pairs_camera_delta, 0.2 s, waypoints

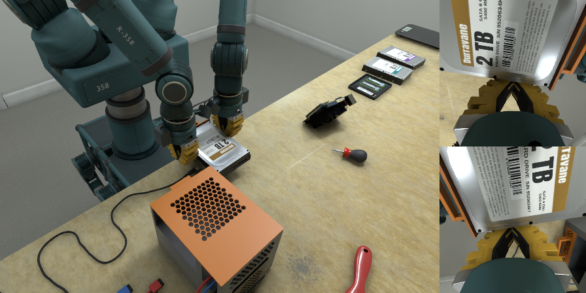R -86 21 698, 0 73 68, 68 50 -54, 0. L 18 -43 767, -1 74 67, -67 -51 55, 0. Camera 557, 3 -72 -69

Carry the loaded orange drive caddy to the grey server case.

R: position x=-23 y=+8 z=-19 rotation rx=+0.5 ry=+0.3 rz=-1.3 | L: position x=-44 y=+20 z=-32 rotation rx=-1.3 ry=+0.1 rz=+0.8
